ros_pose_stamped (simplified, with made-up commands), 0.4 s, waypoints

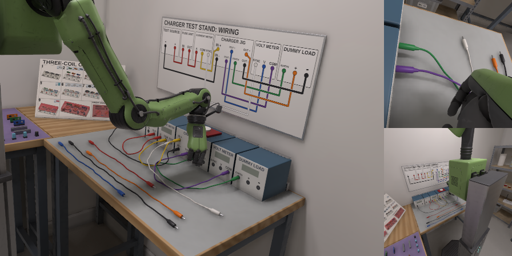R 482 -308 65, 21 26 -94, -63 -70 -33, 6, tips 17 32 107, 18 62 108, 6 43 74, -10 40 66. Base. Camera -399 -944 536, 76 58 -31, 63 -77 11
pose: {position: {x: 0.4824, y: -0.3082, z: 0.0653}, orientation: {x: -0.920, y: 0.354, z: -0.051, w: 0.162}}
gripper: {position: 0.0058}
thumb: {thumb_x: 0.0173, thumb_y: 0.0318, thumb_z: 0.1066}
index: {index_x: 0.0179, index_y: 0.0621, index_z: 0.1080}
middle: {middle_x: 0.0064, middle_y: 0.0432, middle_z: 0.0740}
ring: {ring_x: -0.0099, ring_y: 0.0400, ring_z: 0.0660}
base: {forward: 0.0000, left: 0.0000, turn_left: 0.000}

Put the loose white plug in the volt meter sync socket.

pose: {position: {x: 0.4377, y: -0.4423, z: 0.0614}, orientation: {x: -0.852, y: 0.522, z: 0.002, w: 0.035}}
thumb: {thumb_x: 0.0177, thumb_y: 0.0313, thumb_z: 0.1071}
index: {index_x: 0.0179, index_y: 0.0618, index_z: 0.1079}
middle: {middle_x: 0.0064, middle_y: 0.0433, middle_z: 0.0742}
ring: {ring_x: -0.0099, ring_y: 0.0408, ring_z: 0.0659}
